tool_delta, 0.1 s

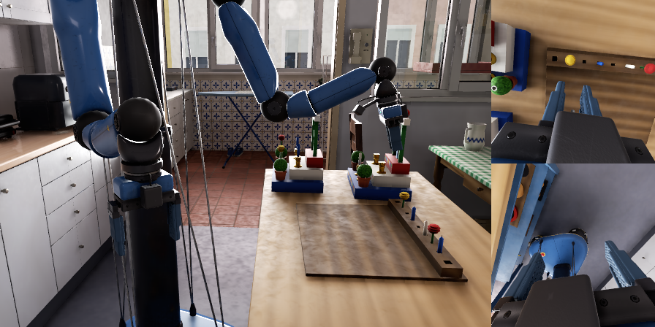R -182 330 654, 0 100 0, -83 0 -56, 94. L 444 263 1124, 25 97 -4, -16 0 -99, 26. Base. Camera 495, 0 27 96, 100 0 0

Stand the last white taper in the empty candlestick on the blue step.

R500500500 L507547522494500518500 B500500500
